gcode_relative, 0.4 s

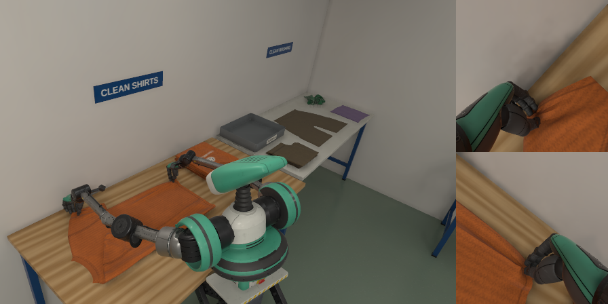R 745 -79 832, 0 1 -100, 97 23 0, 0, tips 15 37 125, 22 51 126, 6 49 126, -12 47 122, -28 49 109. L 749 440 816, 2 8 -100, -100 -7 -2, 10, tips 15 -33 125, 21 -60 125, 4 -56 126, -13 -56 122, -28 -60 109. Base. Camera -589 691 1964, 65 -56 -51, -60 -79 11

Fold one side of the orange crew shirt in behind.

T1 G91 G1 X0.0 Y0.0 Z0.0 A0.0 B0.0 C0.0 S0.3
T2 G91 G1 X-3.0 Y-0.4 Z0.1 A0.0 B0.0 C0.0 S0.6
T2 M100 (thumb) -0.1 -6.6 0.2
T2 M100 (index) 0.1 6.6 0.4
T2 M100 (middle) -0.1 6.5 0.2
T2 M100 (ring) 0.0 5.3 0.1
T2 M100 (little) -0.2 5.0 0.0
